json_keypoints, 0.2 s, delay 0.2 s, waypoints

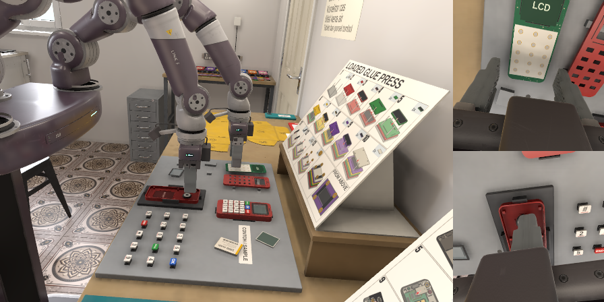R 420 -24 895, 0 0 -100, 6 -100 0, 0. L 533 177 893, 1 0 -100, 7 -100 0, 70. Base. Camera 502 -679 1274, 0 92 -39, 100 3 7
{"right": {"points": [420.3, -23.9, 1014.6, 419.7, -13.9, 894.6, 420.9, -33.9, 894.6]}, "left": {"points": [531.7, 177.3, 1012.8, 535.7, 131.9, 893.0, 529.7, 221.7, 892.6]}, "base": [0.0, 0.0, 0.000]}

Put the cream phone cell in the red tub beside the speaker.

{"right": {"points": [462.7, -93.6, 1029.6, 442.0, -58.8, 909.4, 484.3, -129.0, 909.8]}, "left": {"points": [530.1, 175.9, 1013.7, 534.3, 130.7, 893.8, 528.2, 220.5, 893.5]}, "base": [-0.4, -0.2, 0.000]}
